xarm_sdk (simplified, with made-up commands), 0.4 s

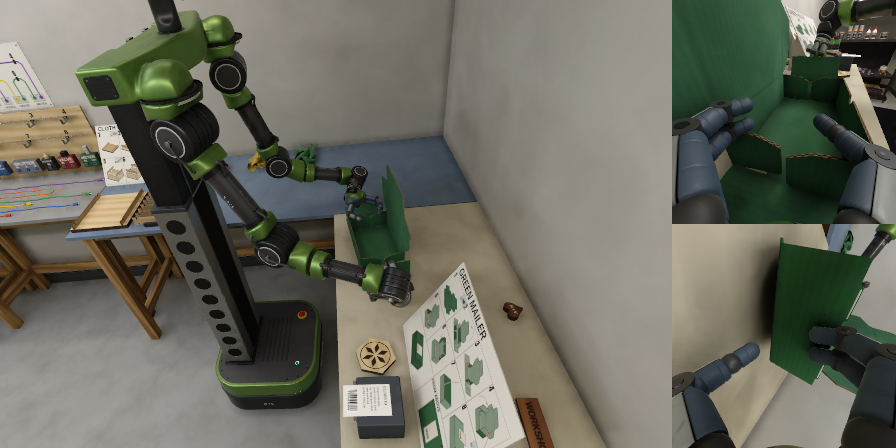R 579 -233 65, -5 90 -44, -30 41 86, 48, tips 0 -33 129, 12 32 131, -12 32 130. L 522 72 82, 46 -88 -7, -89 -45 -11, 63, tips 0 41 140, 12 -40 141, -12 -40 141. Base. Camera 499 -1074 992, -7 77 -63, 100 2 -10
right.set_servo_cartesian([578.7, -232.8, 64.7, 116.9, 14.5, -169.7])
right.set_gripper_position(324)
right.move_thumb(0.0, -33.0, 129.4)
right.move_index(11.5, 32.5, 130.8)
right.move_middle(-11.5, 31.9, 130.5)
left.set_servo_cartesian([522.4, 71.5, 82.3, -124.5, -82.5, -118.2])
left.set_gripper_position(428)
left.move_thumb(0.0, 40.7, 139.6)
left.move_index(11.5, -40.0, 141.4)
left.move_middle(-11.5, -39.8, 141.3)
base.move(0.0, 0.0, 0.0)

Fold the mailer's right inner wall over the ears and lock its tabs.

right.set_servo_cartesian([569.8, -174.9, 85.4, 110.0, 15.1, -170.1])
right.set_gripper_position(325)
right.move_thumb(0.0, -33.8, 129.8)
right.move_index(11.5, 31.9, 130.4)
right.move_middle(-11.5, 31.7, 130.4)
left.set_servo_cartesian([521.0, 69.9, 74.9, -113.6, -82.1, -128.6])
left.set_gripper_position(422)
left.move_thumb(0.0, 41.3, 140.1)
left.move_index(11.5, -40.0, 140.9)
left.move_middle(-11.5, -38.8, 141.8)
